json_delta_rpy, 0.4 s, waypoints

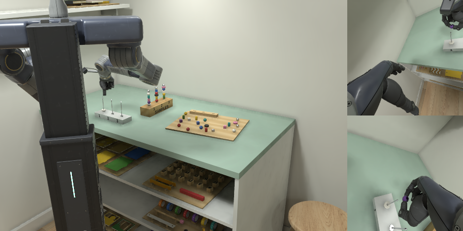R 650 -96 124, 4 0 -100, 100 -2 4, 5, tips 18 32 106, 18 60 108, 6 44 65, -10 42 57, -22 41 52. L 495 182 218, 0 0 -100, -100 0 0, 96, tips 15 12 123, 21 -106 124, 4 -106 125, -13 -107 122, -28 -104 102. Base. Camera -1185 -183 683, 92 -15 -36, -17 -99 -2

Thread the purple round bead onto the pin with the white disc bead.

{"right": {"position": {"x": -0.1, "y": -0.6, "z": -0.5}, "grip": 0.02, "thumb": {"thumb_x": 0.0, "thumb_y": 1.0, "thumb_z": 0.0}, "index": {"index_x": 0.3, "index_y": -4.6, "index_z": -2.4}, "middle": {"middle_x": 0.0, "middle_y": 0.2, "middle_z": 0.6}, "ring": {"ring_x": -0.2, "ring_y": 0.2, "ring_z": -0.3}, "little": {"little_x": 0.6, "little_y": -0.5, "little_z": 0.6}}, "left": {"position": {"x": 0.0, "y": -0.1, "z": 0.0}, "rotation": {"roll": 0.0, "pitch": -0.1, "yaw": 0.0}}, "base": {"forward": 0.0, "left": 0.1, "turn_left": 0.0}}
